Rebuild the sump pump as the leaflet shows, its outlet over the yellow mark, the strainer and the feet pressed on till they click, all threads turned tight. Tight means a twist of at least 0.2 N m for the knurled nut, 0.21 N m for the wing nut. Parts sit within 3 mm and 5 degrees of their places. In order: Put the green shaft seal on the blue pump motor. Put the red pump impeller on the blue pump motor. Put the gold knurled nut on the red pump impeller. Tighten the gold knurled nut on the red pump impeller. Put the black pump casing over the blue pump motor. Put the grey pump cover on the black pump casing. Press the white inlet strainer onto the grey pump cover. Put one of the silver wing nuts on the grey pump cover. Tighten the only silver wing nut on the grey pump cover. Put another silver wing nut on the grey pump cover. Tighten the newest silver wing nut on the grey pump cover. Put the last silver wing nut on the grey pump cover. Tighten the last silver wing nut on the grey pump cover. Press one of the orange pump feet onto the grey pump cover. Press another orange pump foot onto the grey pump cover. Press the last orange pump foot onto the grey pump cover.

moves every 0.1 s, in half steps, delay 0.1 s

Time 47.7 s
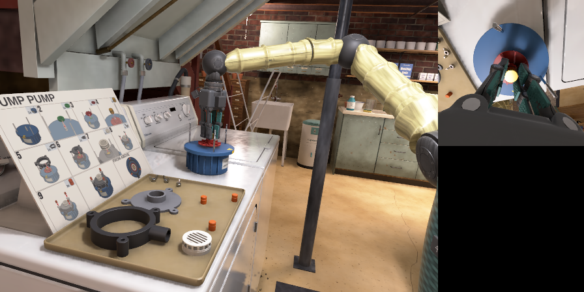C514 R495552507500600500586500551022e613474523

R503502497498604501500
R503502497498606501500
R501502497499608498500
R501502496499610498500
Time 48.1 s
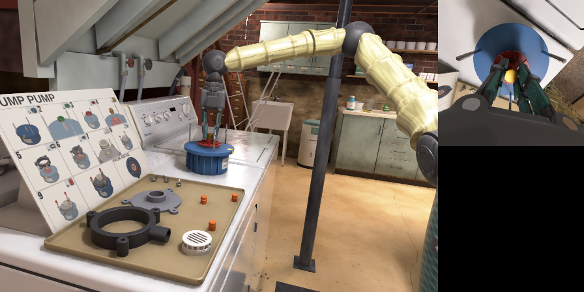C514 R495552507499600500599501483022e612467519

R501502496499610498500
R501502497499610498500
R501500497499614498500
R501500497501588497500
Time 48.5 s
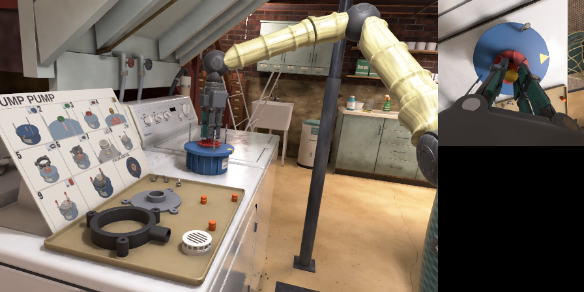C514 R495552507499600500543500410022e608452506

R499500496501542497500
hold
hold
R499500498500500500514
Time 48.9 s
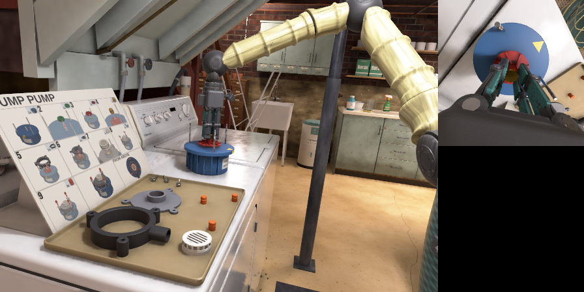C514 R495552507500600500525500403022e606449503

hold
hold
hold
R501502497500490500500
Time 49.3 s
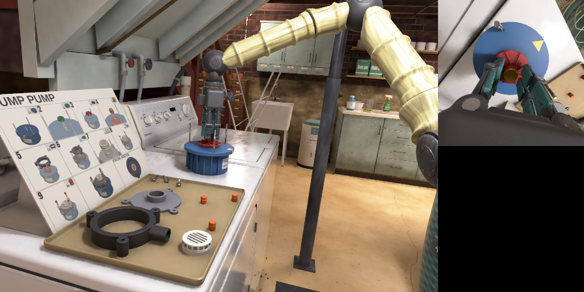C514 R495552507500600500525500403036e606449503

R501502497500450500500
R502502499500408500500
R501504502500392500500
R500504500500390500500
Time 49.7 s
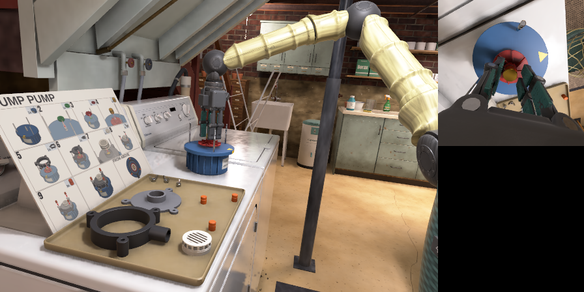C514 R495552507500600500574500433036e609457511

R501502497502390499500
R501500497502390499500
R501500497500392500500
R500502500500394500500
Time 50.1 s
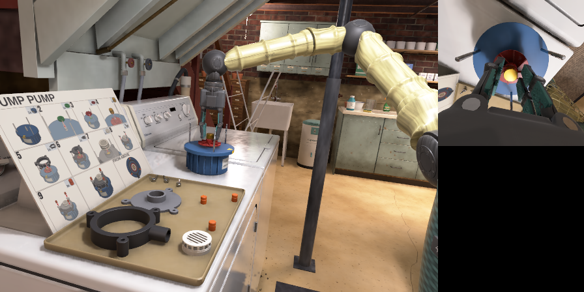C514 R495552507500600500600500500036e611466518

R500504500500396500500
R501502497500396500500
R501500497500396500500
R499502498500396500500
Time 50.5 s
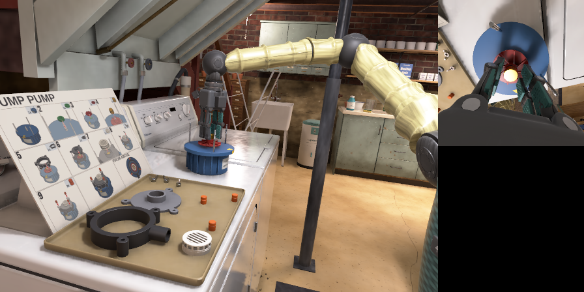C514 R495552507500600500562500578036e613478525

R499502498500396500500e504558528
R499502498500396500500e502562529
R500502500500396500500
R501500497500396500500
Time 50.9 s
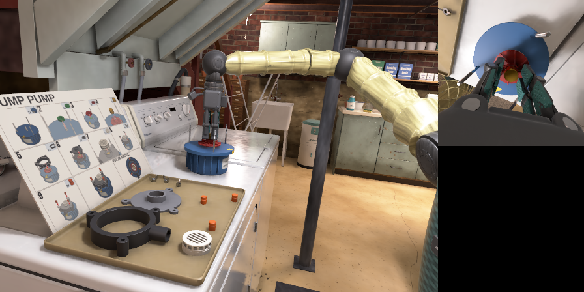C514 R495552507500600500487500599036e613489530

R501500496500398500500
R501500496501400502500
R501502496500402500500
R500502500500402500500
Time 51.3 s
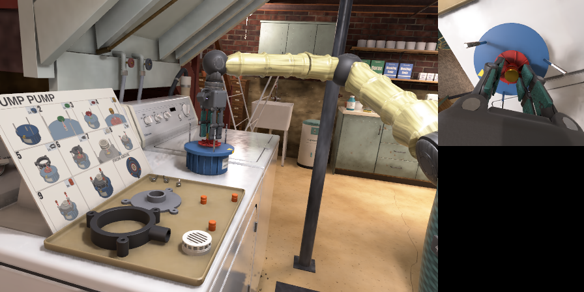C514 R495552507500600500428500569036e613492531

R498502501500400500500
R499502498500400500500
R501500497500400500500
R501500497500400500500
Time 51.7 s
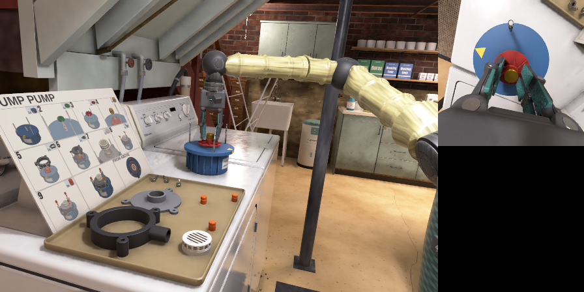C514 R495552507500600500400500491036e613496533

R501502497501400502500
R499502498501400502500
R499500498502400499500
R499500498502400499500
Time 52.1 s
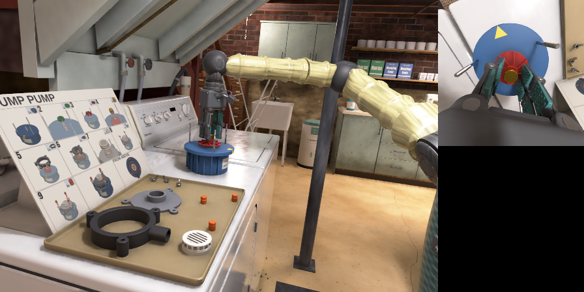C514 R495552507500600500435500424036e613498533

R501502497500412500500
R502502499500450500500
hold
hold
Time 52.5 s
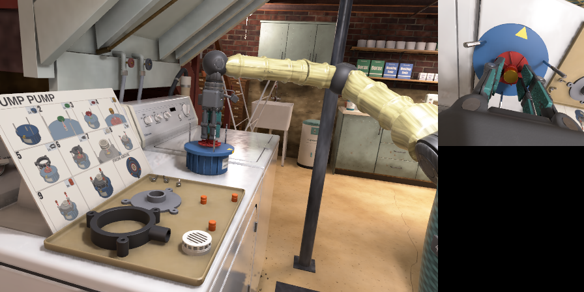C514 R495552507500600500471500404036e613500534

hold
R499500498
hold
R499500498
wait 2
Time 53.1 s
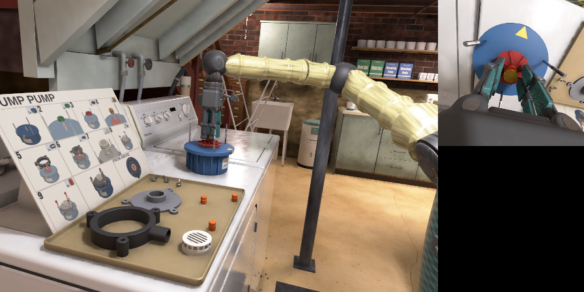C514 R495552507500600500471500404036e612500534

R499500498
hold
R499500498500500500474
hold
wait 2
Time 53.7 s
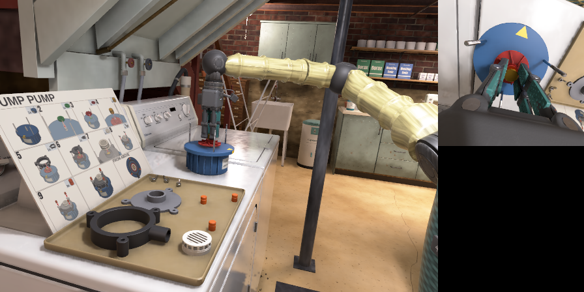C514 R495552507500600500471500404023e612499534

R501502497500512500500
R501502497500550500500
R501502497500586500500
R501502497500598500500
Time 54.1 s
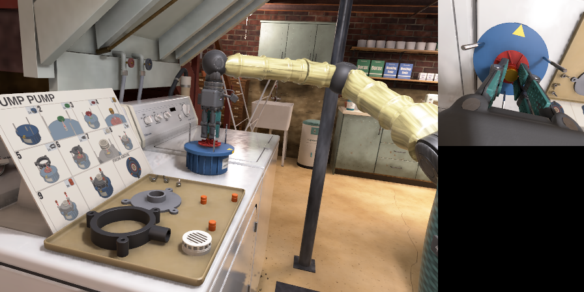C514 R495552507500600500455500411022e612499534

R501502497500600500500
R501502497500600500500
R501502497500600500500
R501502497500600500500
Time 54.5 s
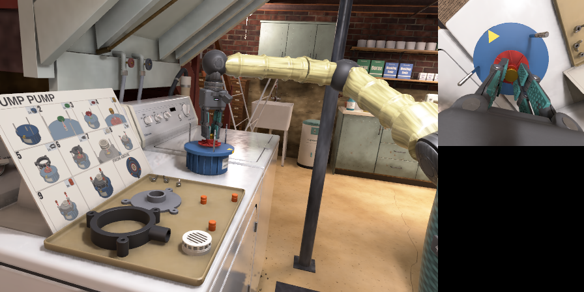C514 R495552507500600500406500466022e613496533

R501502497500600500500
R501502497500600500500
R501502497500600500500
R501502497500600500500
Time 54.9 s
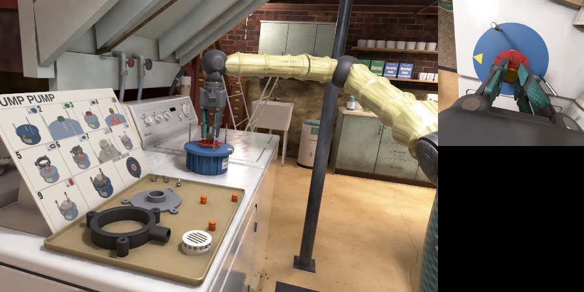C514 R495552507500600500409500541022e613493532

R501502497498600501500
R501502497498600501500
R501502497500600500500
R501502497500600500500
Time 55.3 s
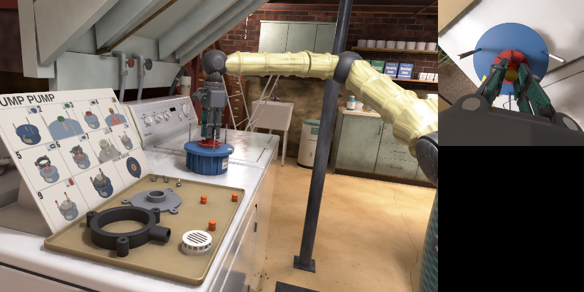C514 R495552507500600500472500596022e613488530

R501502497500600500500
R501502497500602500500e501482491
R501502497500604500500
R501502497500604500500
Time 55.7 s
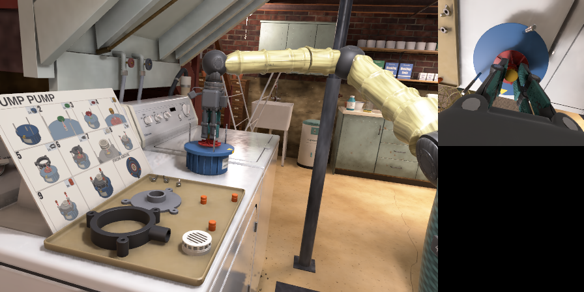C514 R495552507500600500538500592022e613485528

R501502497500604500500
R501502497498604501500
R501502497498604501500
R501502497500604500500
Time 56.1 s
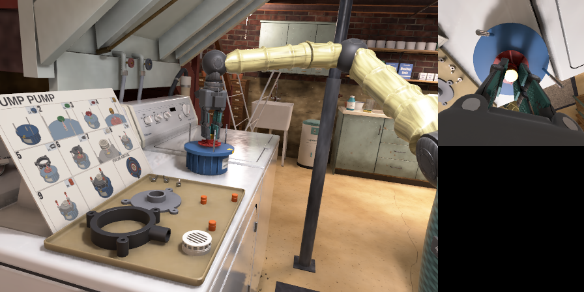C514 R495552507500600500593500537022e613479525

R501502497500604500500
R501502497500606500500
R501502497500608500500
R501502497500610500500e494456470
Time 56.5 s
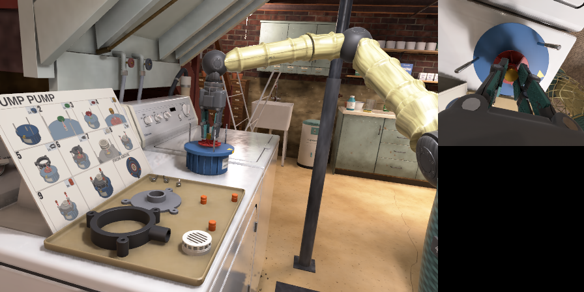C514 R495552507500600500586500450022e611467519

R501502496500610500500
R499502496500598500500
R499502498500558500500
R501502497500520500500
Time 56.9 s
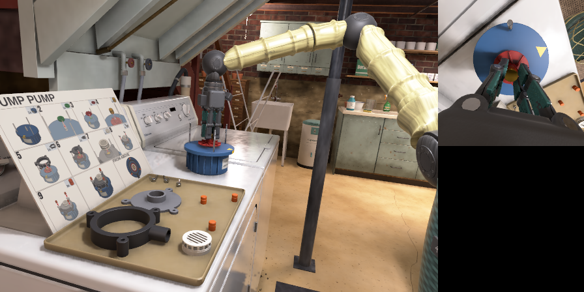C514 R495552507500600500529500404022e610459512

R501502497
hold
hold
hold
hold
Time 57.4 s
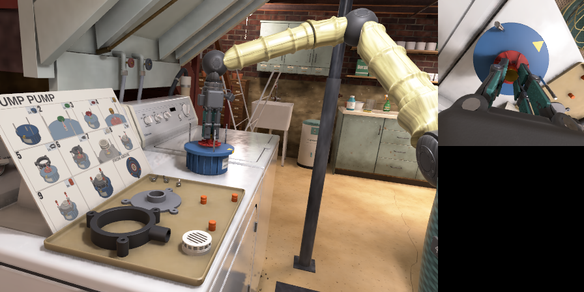C514 R495552507500600500525500403022e610459512

R499502496500498500514
hold
hold
hold
R502502499500490500500
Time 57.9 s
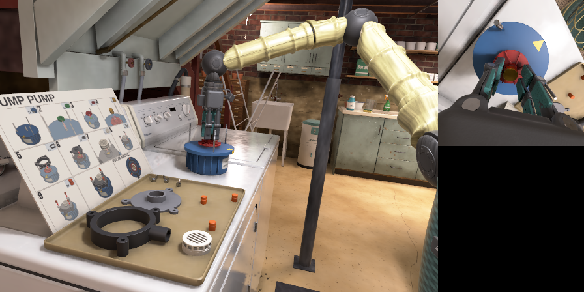C514 R494552506500600500525500403036e609459512

R502500499500450500500
R500500500500410500500
R500502500500396500500
R499502498500394500500
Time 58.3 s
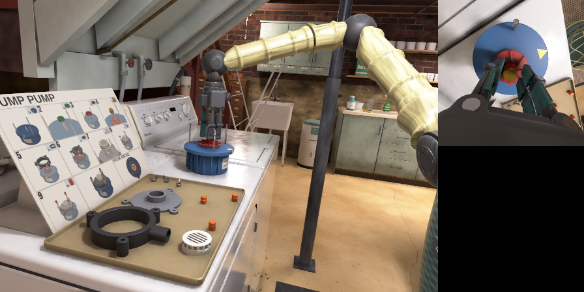C514 R495552507500600500566500425036e611466518

R501502497500392500500
R501502497500394500500
R502502499500396500500
R500502500500396500500
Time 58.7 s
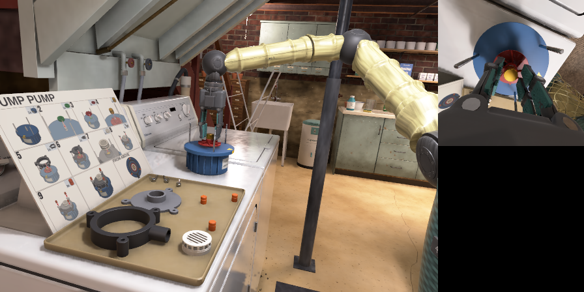C514 R495552507500600500599500487036e612474523

R499502498500396500500
R499502496501398502500e503544522
R501502497501398502500e504560528
R502502499500398500500
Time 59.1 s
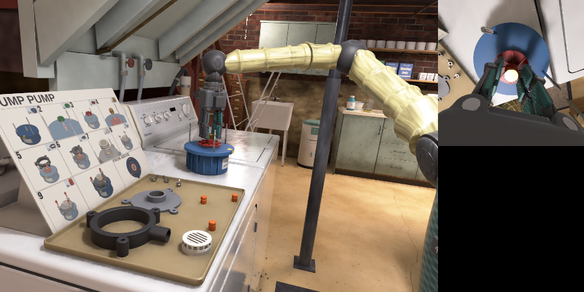C514 R495552507500600500579500561036e613483527

R500502500500400500500
R499500496500398500500
R501500496500398500500
R501500496502398499500
